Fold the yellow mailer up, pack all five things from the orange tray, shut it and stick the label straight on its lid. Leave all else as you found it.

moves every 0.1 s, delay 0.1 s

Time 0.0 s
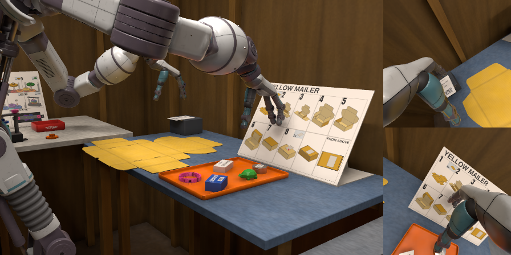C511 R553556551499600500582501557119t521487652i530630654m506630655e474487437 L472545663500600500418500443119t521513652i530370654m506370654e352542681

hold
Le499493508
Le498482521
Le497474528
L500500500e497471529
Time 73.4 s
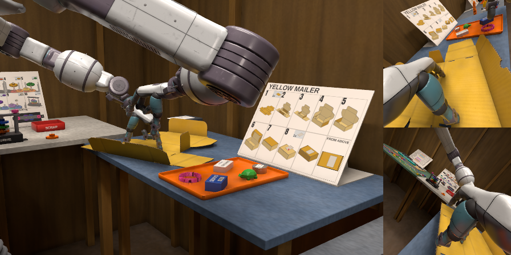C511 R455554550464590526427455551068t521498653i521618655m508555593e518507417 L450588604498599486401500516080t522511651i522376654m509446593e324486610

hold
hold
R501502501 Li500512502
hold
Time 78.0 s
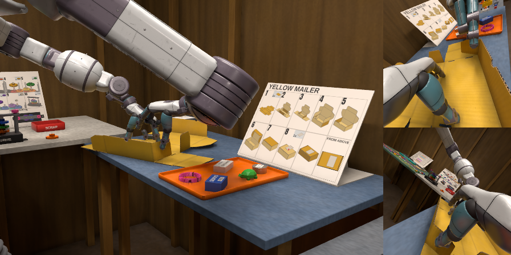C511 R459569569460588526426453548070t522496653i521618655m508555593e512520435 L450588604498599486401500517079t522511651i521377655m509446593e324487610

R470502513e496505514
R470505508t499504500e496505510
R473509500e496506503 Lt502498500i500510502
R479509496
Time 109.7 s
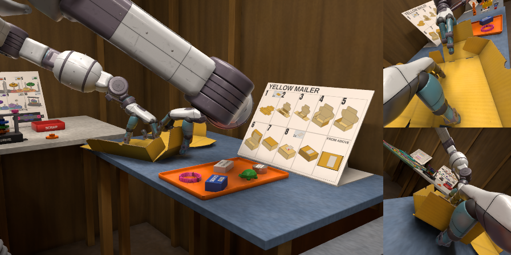C511 R477578577460588525426453547067t521499654i521619655m508555593e512520446 L450588605499599486401501517080t524512651i522379655m509446593e324487610

R510481496t499499500
R517470492t500498500
R519465490e513480487
R513458493e514478489
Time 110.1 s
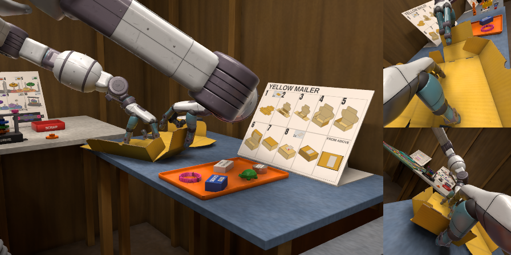C511 R483566573461588526426453548069t521498654i521619655m508555593e516515441 L450588605499599486401501517079t524512651i522379655m509446593e324487610

R505456498e512481494
R501473501e506489498
R501491503
Li501509502
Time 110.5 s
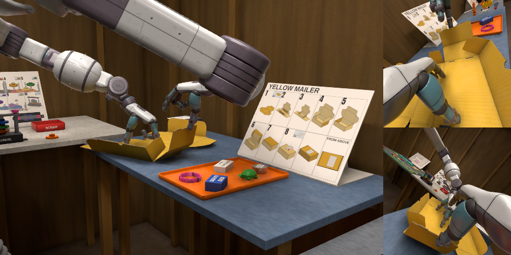C511 R484553572461589525425454548069t521497654i521619655m508555593e519509439 L450588605499599486401501517079t524512651i522379655m509446593e324487610

R501503502
hold
Rt500501499
hold
hold
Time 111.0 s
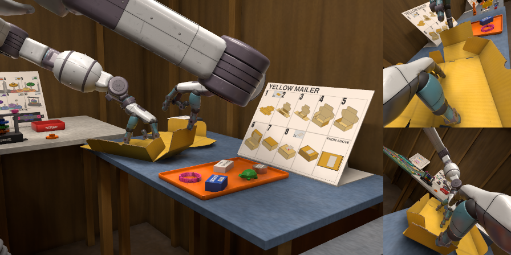C511 R484553572461588525425453548068t522498653i521619655m508555593e519509440 L450588605499599486401501517079t524512651i522379655m509446593e324487610

hold
hold
Rt500500501 Li500508501
hold
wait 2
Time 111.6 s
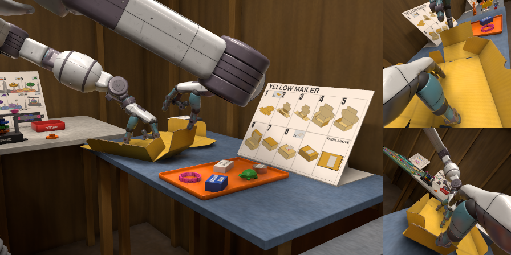C511 R484553572461588525425453548069t521497653i521619655m508555593e519509440 L450588605498599486401501517080t524512651i522379655m509446593e324487610

Li501509502
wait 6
Rt500501499
hold
hold
hold
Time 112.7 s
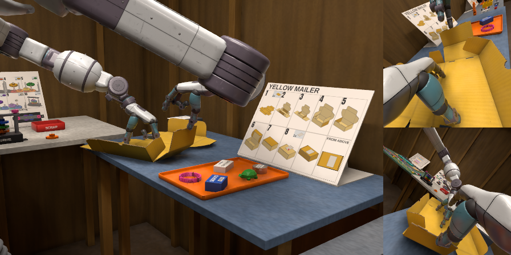C511 R484553572461588525425453548068t522498653i521619655m508555593e519509440 L450588605498599486401501517079t524512651i522379655m509446593e324487610

Rt500500501
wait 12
Rt500501499
hold
hold
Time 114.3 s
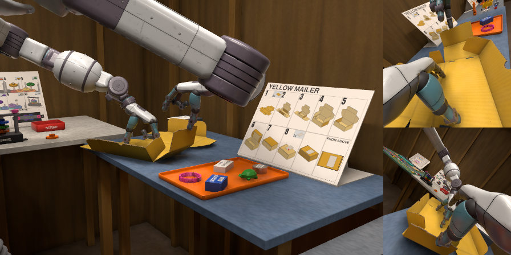C511 R484553572461588525425453548069t521498653i521619655m508555593e519509440 L450588605498599486401501517079t524512651i522379655m509446593e324487610

Rt500499500
Rt500499501i501500500m500500501
Rt500496501i503504500m499502516
Rt500493500i506508500m498514541
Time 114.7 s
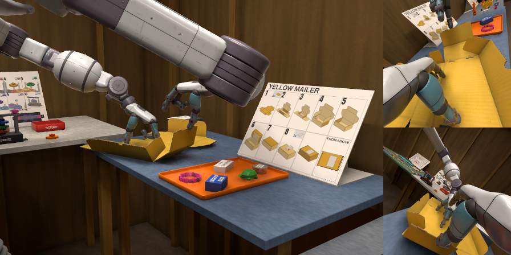C511 R484553572461588525425453548069t521497653i521618655m508554593e519509440 L450588605499599486401501517079t524512651i522379655m509446593e324487610

Rt500491499i507509499m498551556
Rt500493499i506507499m498565544
Rt500496499m499555520
Rm500533503
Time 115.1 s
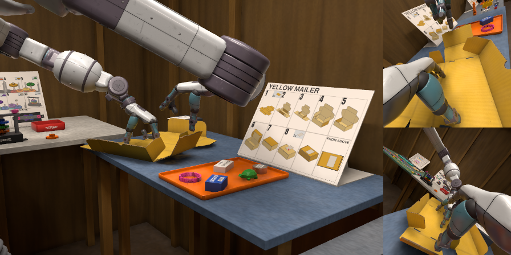C511 R484553572461588525425453547103t521488652i528626655m506596651e519510440 L450588605499599486401501517079t524512651i522379655m509446593e324487610

Rm500515500
Li500509502
R502502501499500500500t500506502i500498501m500498500
R505503500496500494500t500509501i500495501m500493500
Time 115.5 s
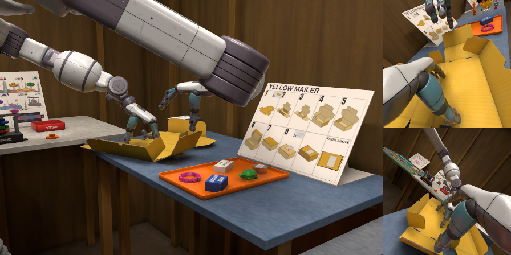C511 R484553572461588525425453547119t521487652i530629654m506629655e519510440 L450588605499599486401501517079t524512651i522379655m509446593e324487610

R509503498492500488500t500512501i500492501m500489500
R512502497490500484500t500512500i500491500m500489500
R512504497489501484500t500511500i500490500m500489500
R512504497489501484500t500511500i500490500m500489500
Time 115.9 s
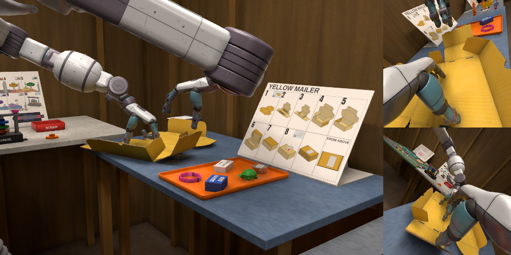C511 R488555570478596515419473552097t522501653i530619655m506617655e523502442 L450588605498599486401501517079t524512651i522379655m509446593e324487610

R511504497489500484500t500511500i500489500m500489500
R508503499493500490500t500511500i500489500m500489500
Rt500510500i500489500m500489500
R502502501t500509500i500489500m500489500
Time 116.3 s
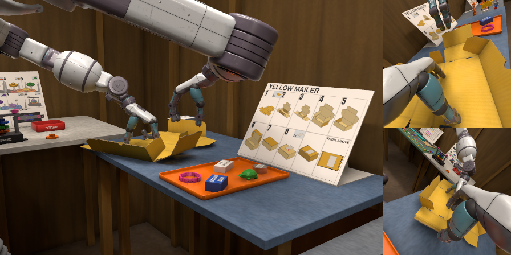C511 R492556568495600503416494555070t522514653i529605655m506604655e524497445 L450588605498599486401501517079t524512651i522379655m509446593e324487610

R502501501500500500500t500509500i500489500m500488500 Li501508501
Rt500508500i500489500m500488500
Rt500509500i500489500m500495500
Rt500502500i500494500m500495500 Li501508502
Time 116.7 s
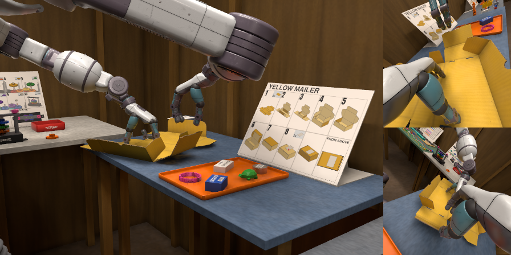C511 R493556568496600503416495555046t522524653i529592655m506589655e524497445 L450588605498599486401501517080t524512651i522378654m509446593e324487610

Rt500503500i500496500 Li501509502
Rt500502499i500497499m500498499
Rt501511498i500492499m500496499
Rt500501500i501500500m500500499
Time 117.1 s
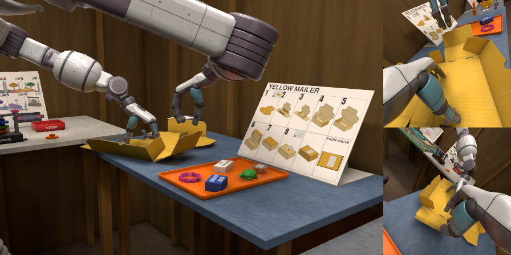C511 R493556568495600503416495555037t522529653i529585654m506586654e524497445 L450588605498599486401501517079t524512651i522378655m509446593e324487610

Rm500501500
Rt499496501
Ri500502500
Li500509502
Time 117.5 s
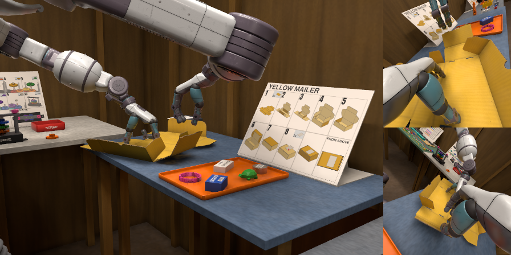C511 R493556568495600503416494555037t521529653i530586655m506586654e524497445 L450588605498599486401501517079t524512651i522378655m509446593e324487610

hold
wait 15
R508516497e501500496
R514530493499500499500
R511539495498500498500
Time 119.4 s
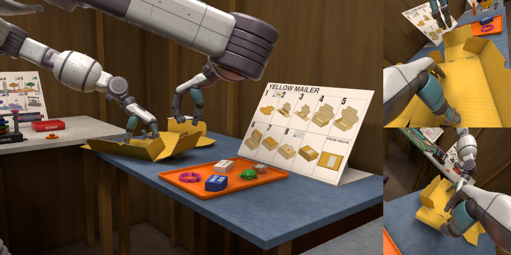C511 R494560567496600503416495554037t521529653i530587654m506587654e524498444 L449588605498599486401501517079t524512651i522379655m509446593e324487610

R503540502497500496500
R496542505497500495500
R494540506497500494500
R495539506495500491500e495508517
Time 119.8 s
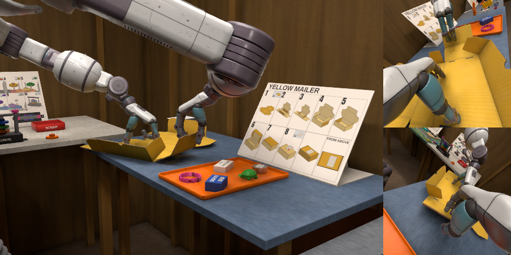C511 R495574566500600499416500554037t521529653i530587654m506587654e522503446 L450588605498599486401501517079t524512651i522379655m509446593e324487610

R494537506492500488500e495504523
R494522506491500486500
R493508506491500486500t500501500
R494506505491500486500m500500501 Li501508501
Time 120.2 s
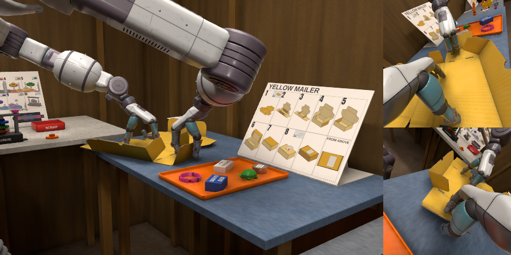C511 R493586568518598488418522553035t521529653i530582653m506586654e520504457 L449588605498599486401501517079t524512651i522379655m509446593e324487610

R495505505490500486500i499506502
R494505506491500487500i499508503m500502502 Li501508502
R494504506492500488500t500502500i500510503m500504502
R493504506493500489500i500512503 Li501510502
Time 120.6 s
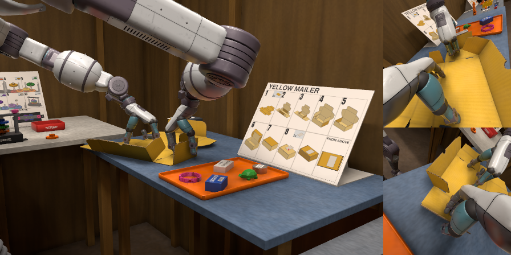C511 R491586569536590477424543549031t521529653i530579653m506582653e518502468 L449588605498599486401501517079t524512651i522378655m509446593e324487610

R492504507493501490500i500514503m500507503
R489504509495501493500i500515502m500509502
R485504511497500497500i500516502m500511503 Li502509502
R486505511502499505500t500502499i500516501m499511502e497503504
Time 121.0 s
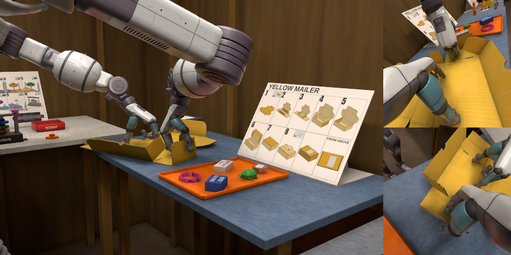C511 R488585571546583470431555546032t521530654i530582654m506582654e516502476 L450588604499599486401501517079t524512651i522379655m509446593e324487610

R488506509507499512500i500515502m499511503e501505490
R493506506509500514500
R495506504508500514500i500514502
R496506503508500514500m500506501
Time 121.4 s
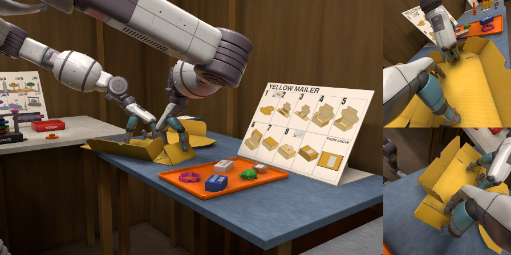C511 R483585574535591478424542550038t521528653i529585654m505588655e516504472 L449588605499599486401501516079t524512651i522379655m509446593e324487610

R496507503508500513500t500505499i501513501
R498507503508500513500t501505499i501511501m500503500
R499507502508500513500t501506499i500499500m500497499
R500507502508500512500t501507499i500493499m500494498 Li501509502
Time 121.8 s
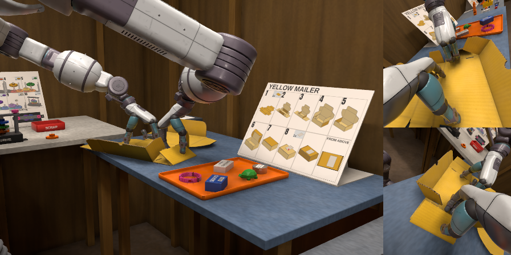C511 R481585576517598489418520553043t521528653i530591655m505592656e517507464 L449588605499599486401501516079t524512651i522379655m509446593e324487610

R500505501507500511500i500492499
R502492501i500494499
R502481500t501508499i500496499m500498500
R502484501t501507499 Li500509502
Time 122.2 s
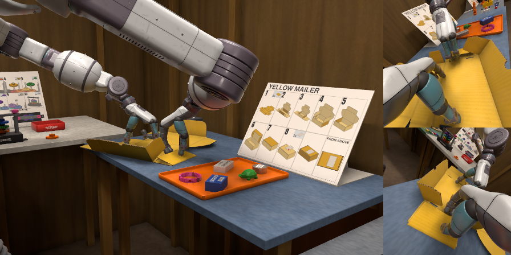C511 R481583576503600498416504554032t521532652i530584654m505586654e517509457 L449588605499599486401501516079t524512651i522379655m509446593e324487610

R501496501t500496501i500503501m500500501
Rt499493501i500504501
Rt499492501
Rt500495501 Li500508501
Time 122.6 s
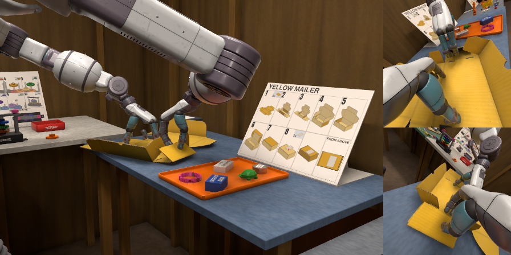C511 R481580576503600498416503554034t521531653i530585655m505586655e518508457 L449588605498599486401501517079t524512651i522379655m509446593e324487610

Li500507501
hold
R502503501t500501500
hold
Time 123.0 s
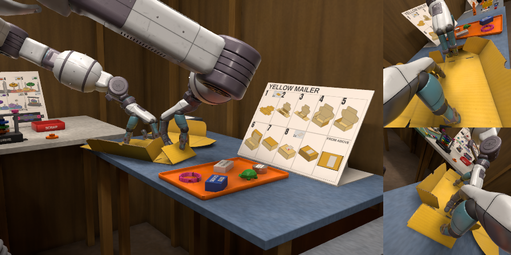C511 R481580576503600498416503554040t521526654i530586655m505586655e518508457 L449588605498599486401501517079t524512651i522378655m509446593e324487610

R501503501t500502500
Rt500502500
Rt500503500
hold
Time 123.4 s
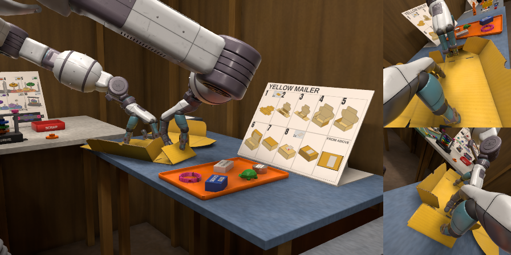C511 R481580576503600498416503554039t521527654i530586655m505586655e518508457 L449588605498599486401501517079t524512651i522378655m509446593e324487610

Rt501503500 Li501508502
Rt501503499
hold
hold
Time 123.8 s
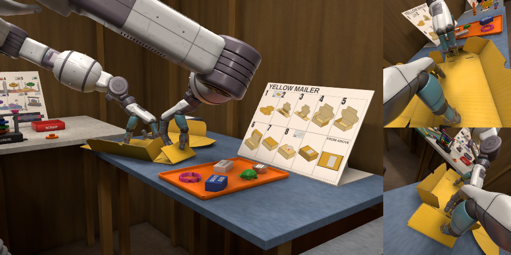C511 R481580576503600498416503554036t521530653i530586655m505586655e518508457 L449588605498599486401501517079t524512651i522379655m509446593e324487610

hold
hold
Li500507501
hold
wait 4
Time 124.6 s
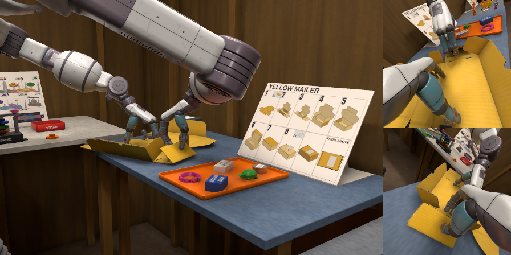C511 R481580576503600498416503554036t521530653i530586655m505586655e518508457 L450588605498599486401501517079t524512651i522379655m509446593e324487610

hold
Li501508502
Rt501501500
Li501509502
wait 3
Rt501501501
hold
Li500508501
hold
R507494498501500503500e505494493
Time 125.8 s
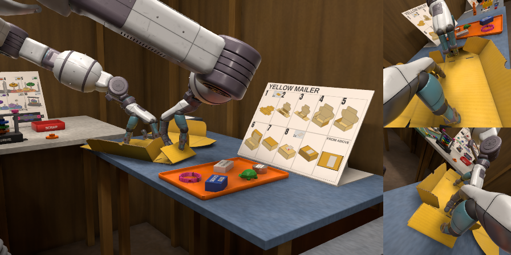C511 R481580576503600498416503554036t521530654i530586655m505586655e518508457 L450588605498599486401501517079t524512651i522378655m509446593e324487610

R515480492504500506500t501502499i500499500m500499500
R519466490505500508500t500498499i500502500m500503500 L496509498i500509502
R516458491504500508500t500493499i500506500m500506500 L496495498i500510502
R502459501503500504500t499489500i500509500m500510500 L498477499e496481505
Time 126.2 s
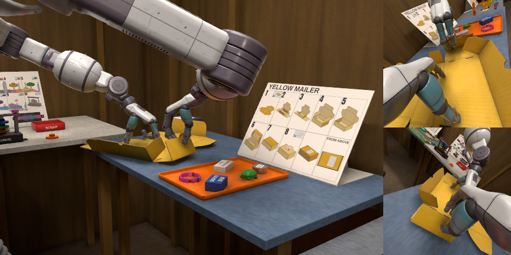C511 R486570572495600504416493554036t522530653i530587655m505587655e522504448 L449588604498599486401500517077t525510652i521379655m509446593e323486610

R482465514503500499500t500488500i500511500m500511500 L499460500t498499502i501505502e495472506
R466481522502500496500t500488500i500511500m500511500 L493457498500501499500t496489502i499500500e486475504
R459499525501501495500t500489500i500511500m500511500 L483464496499503497500t496486501i499500498e473484501
R457513527501501495500t500490500i500510500m500510500 L475470493498505493500i500502498e461495498
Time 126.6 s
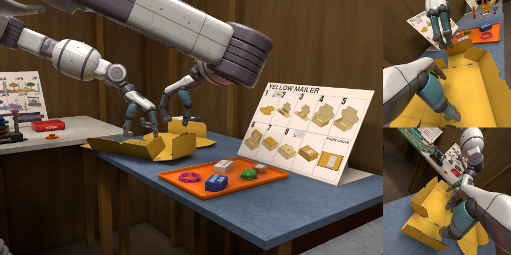C511 R480557578496600508416492554060t521518653i530598655m505599655e522501452 L448573604498599486401500517071t524508653i522386657m509446593e319477612

R460517527502500494500 L470472490497507489500t499492499i500500497e450503494
R468527520503500494500 L466480485497509487500t500493500i500502499e446512488
R475541512502500495500 L466487478497510485500t500496500i501501499e447519483
R487550505501500495500 L463494477498510486500t500496500i500501499e448521480
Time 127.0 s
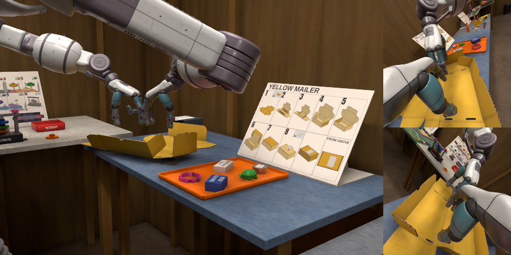C511 R464564588503599510416497555078t521508653i530606655m505607655e518506464 L436562600511598484405515526053t522493653i521394655m509446593e299477610

R496553502 L461500476498510486500t500497499i500502498e450524477
R501545500 L461501478497509486500t500496500i500503500m500500499e452523474
R501531500 L460501479496509485500t500484499i501515499m500500497e455520473
R500520498 L459501479497510485500t500498499i500501500m500501500
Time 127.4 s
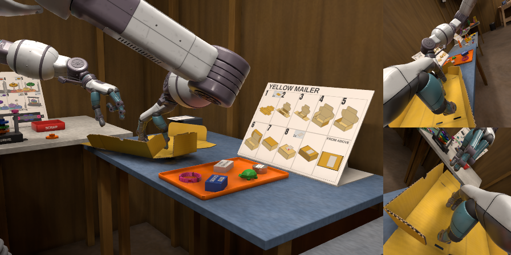C511 R461584590507599511416500555080t521508653i530608655m505608655e512514466 L420559590529594479414535538046t522488653i521396654m509445593e277486600

R499517498 L459503478497510486500t499502499i500497499m500500501
R500517498 L470502485497507489500
R501520498 L487503494t500504500
R502522498i501503500 Lt499502500
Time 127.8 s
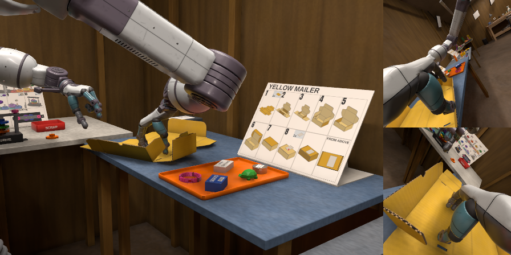C511 R461587590507599513416499555080t521508653i529606654m505608655e511516466 L405558581544586472428552547043t521486652i522397653m509446593e261491589

R502522498i502503501
Ri502504501 Lt500501500
R502522498499499499500 L501501503500500500500
Rt502501501
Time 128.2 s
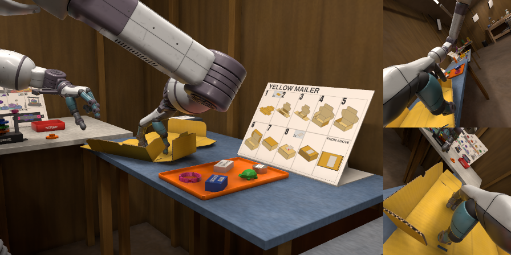C511 R461587590506599512417498555080t520507653i529606654m505608655e511516466 L404558580544585471429553547046t520487652i521396653m509446593e261491589

Ri503505501
hold
hold
Ri503506500
Ri504507500 L503500504
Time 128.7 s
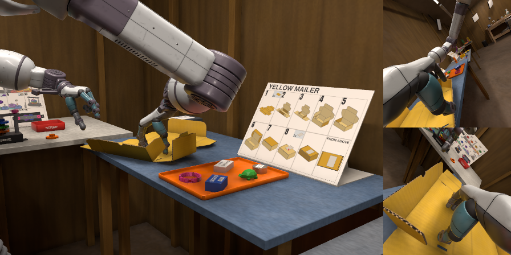C511 R461587590506599513416498555079t521508653i529606655m505608655e511516466 L404558580544585471429553547046t521488652i521396653m509446593e261491589

L504500505
Rt502501501
R501522498
Ri503507500
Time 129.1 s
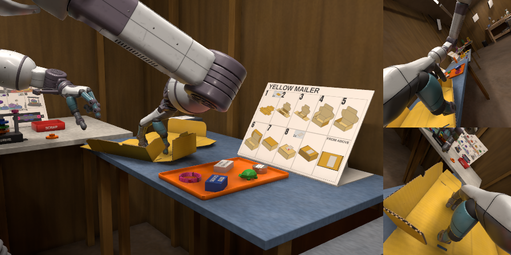C511 R461587590507599512417499555079t521508654i530607655m505608655e511516466 L405558581544585471429553547046t521488652i522396653m509446593e261492589

Rt502500500i503508500
Rt501500500i501502500m500499500 L504504503500500501500t500503501i500497501
R501519498t500506500i500497500m500497500 L510512501501500503500t500506501i500494501
R500518498t500511500i500493500m501496499 L514519499503500504500t500509501i500491501e515503508
R501517498t501509500i501495500 L512522499503500505500t500510500i500490500
